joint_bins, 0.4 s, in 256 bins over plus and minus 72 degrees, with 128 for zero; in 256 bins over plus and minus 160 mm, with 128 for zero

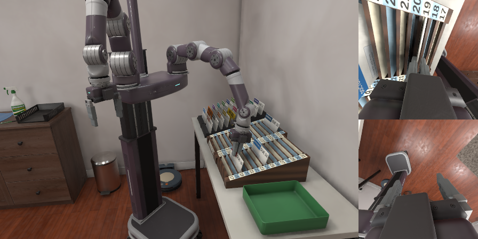R joints 55 4 22 127 0 26 -55, 215 -406 394, 0 0 -100, 0 -100 0, 94. L joints -9 82 8 64 15 34 -51, 497 85 102, -12 -13 -98, -71 -68 18, 11. Torso joints 955. Base. Camera 910 -799 671, -61 70 -37, 77 64 -5

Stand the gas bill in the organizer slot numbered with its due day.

128 128 128 128 128 128 128 255 129 121 129 134 128 128 127 28 128 128 128 128
